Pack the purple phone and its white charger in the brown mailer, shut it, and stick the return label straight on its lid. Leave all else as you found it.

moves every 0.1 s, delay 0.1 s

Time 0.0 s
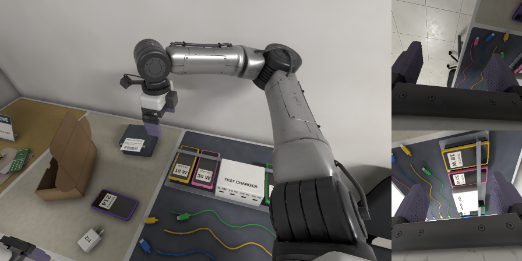C545 R478590353500600500525500597094e555558373 L435589256500600500526500597094e425556176 E425545

hold
R500498500 L500498500
R500493500e500493500 L500492500e500493500
R500485500e500484500 L500485500e500485500
R500478500e500479500 L499479500e500478500
R500474500e499477500 L499475500e500476500
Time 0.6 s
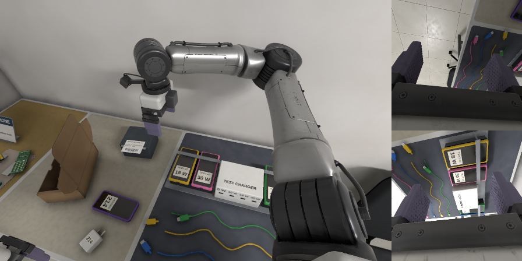C545 R478589353500600500525500597094e555558373 L435588256500600500526500597094e425555176 E425545

R500474500e499476500 L500473500e500475500
R500475500e500476500 L500474500e500476500
R500476500e500477500 L500476500e500477500
R500477500e500477500 L500478500e500477500
R500478500e500477500 L500478500e500477500
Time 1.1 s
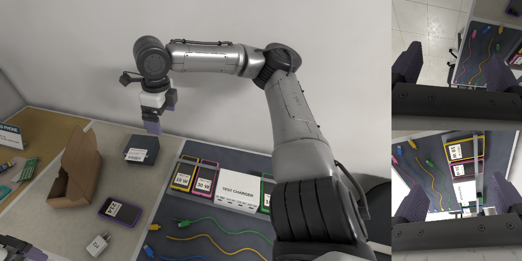C545 R478588353500600500525500597094e555559373 L435587256500600500526500597094e425556176 E425545

R500478500e500477500 L500478500e500477500
R500478500e500478500 L500478500e500478500
R500480500e500479500 L500480500e500479500
R500485500e501481500 L500485500e500482500
R500492500e501488500 L500492500e499489500
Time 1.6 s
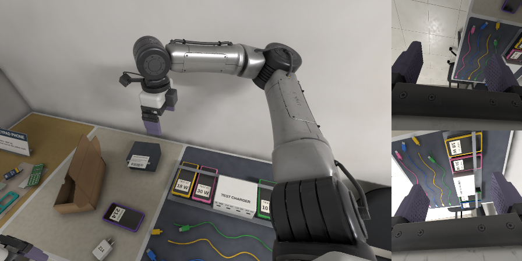C545 R478589353500600500525500597094e555558373 L435588256500600500526500597094e425555176 E425545

R500498500
hold
hold
hold
hold
B505500500
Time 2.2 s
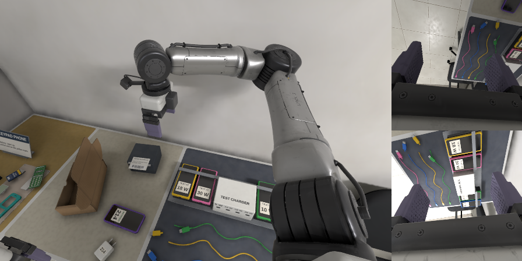C545 R478590353500600500525500597094e555559373 L435589256500600500526500597094e425556176 E425545

B515500500
B529500500
B542500500
B552500501
B559500501
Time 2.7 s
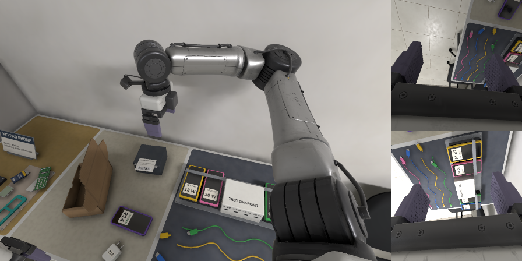C545 R478590353500600500525500597094e552559374 L435589256500600500526500597094e422556177 E425545

B563500500
B563500500
B560500500
B554500501
B545500501
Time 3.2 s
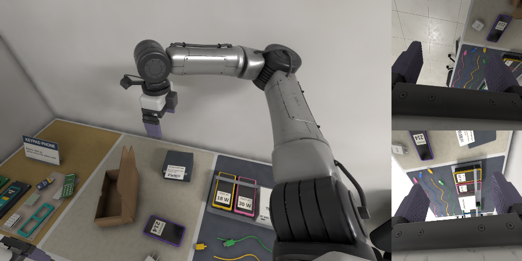C545 R477590353500600500525500597094e555559373 L435589256500600500526500597094e425556176 E425545

B533500500
B520500500
hold
hold
hold
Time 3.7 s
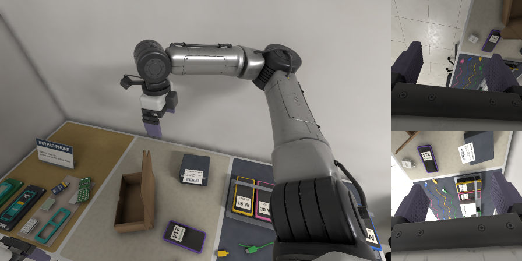C545 R477590353500600500526500597094e555559373 L435589256500600500526500597094e425556176 E425545

hold
hold
hold
hold
E504503
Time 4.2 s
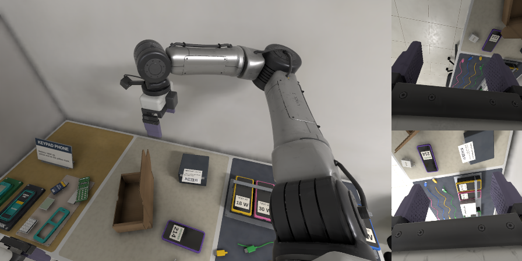C545 R478590353500600500525500597094e555559373 L435589256500600500526500597094e425556176 E425545

E523516
E552536
E577552
E583557
E567546
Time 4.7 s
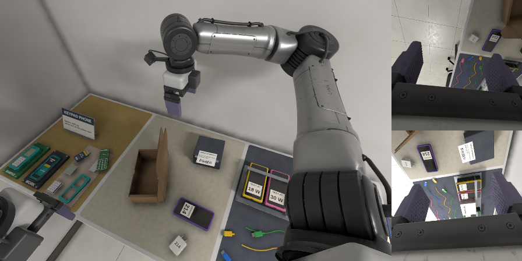C551 R498588357500600500541500591094e578557364 L440587269500600500541500591094e417554192 E435552

hold
hold
hold
hold
hold
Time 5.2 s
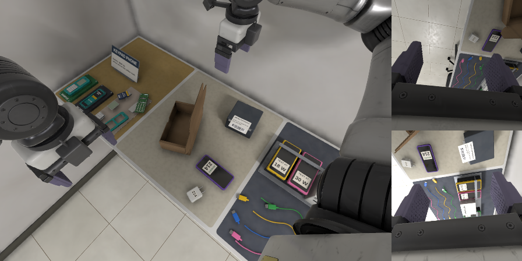C560 R527586358500600500561500579094e606554346 L450585286500600500561500579094e409551216 E448561

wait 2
R491500500500504500460
R480501501500508500460
R467504501500515500460
R457508501500522500500e463479512
R453516501500524500460
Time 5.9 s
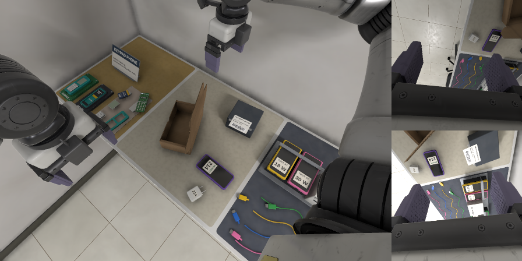C560 R517587358501600500573500568088e595546350 L450585286500600500561500579094e409551216 E448561

R453523501500524500460
R457530501500523501460
R461535501500522501464
R466540501500521501500e464512509
R470544501500520500500e466516508
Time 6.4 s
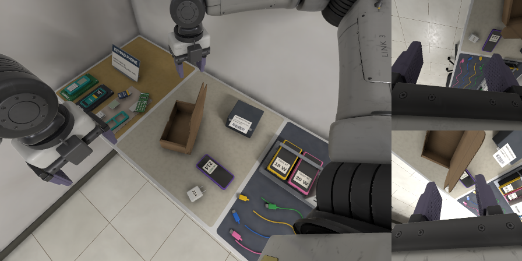C560 R496599358501600500594500535048e576542354 L450584286500600500561500579094e410551216 E448561

R474547500500518500500e468513505
R477548500501517501500
R480549501501517501500
R482550501500517501500
R484551501500516500500
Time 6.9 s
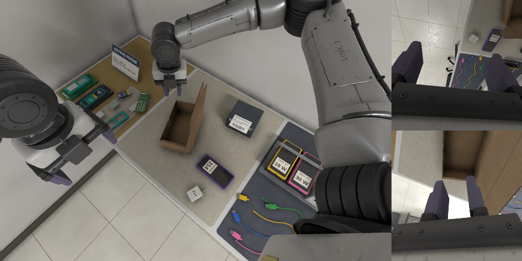C560 R482624358500600500600500502030e559550357 L450584286500600500561500579094e410551216 E448561

R486551501500514500500e473522500
R488549501500511501500e476525499
R490545501501509501500e483531499 Le500501500
R494536500501507500500
R495524500500504500500
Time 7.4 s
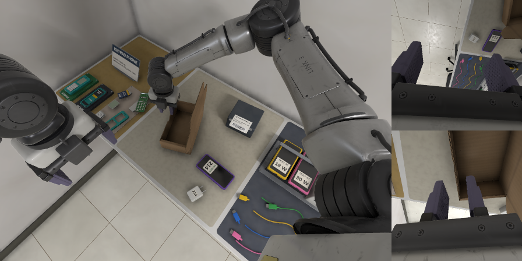C560 R475650359500600500598500478030e546564356 L450584286500600500561500579094e410551216 E448561

R497512501
hold
hold
hold
hold
R500507500
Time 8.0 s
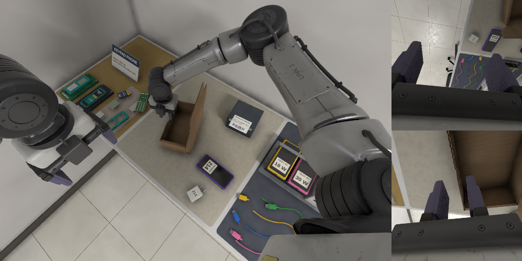C560 R473656359500600500597500475030e543569356 L450584286500600500561500579094e410551216 E448561

R500515500
R500522500
R500524500
R500523500
R500518500
